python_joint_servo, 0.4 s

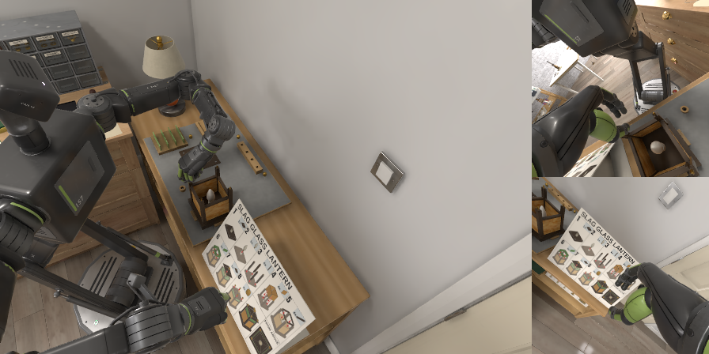R joints 113 59 -102 91 -65 63 159, 523 -261 343, 0 1 -100, 65 76 1, 41, tips 15 19 124, 24 75 126, 6 75 125, -10 41 66, -22 39 59. L joints 84 52 -77 108 125 -95 -81, 341 179 256, 0 1 -100, 78 63 0, 17, tips 15 -31 124, 23 -63 125, 6 -63 125, -10 -40 66, -21 -39 60. Torso joints 430. Base. Camera 636 -458 1130, -5 62 -78, 98 18 8
right.servo_j([1.979, 1.036, -1.787, 1.580, -1.135, 1.093, 2.771])
right.gripper.move(0.041)
right.move_thumb(0.015, 0.019, 0.124)
right.move_index(0.024, 0.075, 0.126)
right.move_middle(0.006, 0.075, 0.125)
right.move_ring(-0.010, 0.041, 0.066)
right.move_little(-0.022, 0.039, 0.059)
left.servo_j([1.461, 0.913, -1.351, 1.887, 2.190, -1.651, -1.415])
left.gripper.move(0.017)
left.move_thumb(0.015, -0.031, 0.124)
left.move_index(0.023, -0.063, 0.125)
left.move_middle(0.006, -0.063, 0.125)
left.move_ring(-0.010, -0.040, 0.066)
left.move_little(-0.021, -0.039, 0.060)
torso.move(0.430)
base.move(0.000, 0.000, 0.000)

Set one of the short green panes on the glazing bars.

right.servo_j([1.979, 1.037, -1.787, 1.583, -1.136, 1.092, 2.773])
right.move_thumb(0.014, 0.019, 0.124)
right.move_little(-0.021, 0.039, 0.058)
left.servo_j([1.461, 0.914, -1.350, 1.889, 2.190, -1.651, -1.415])
left.move_ring(-0.010, -0.039, 0.066)
base.move(-0.002, -0.001, 0.043)
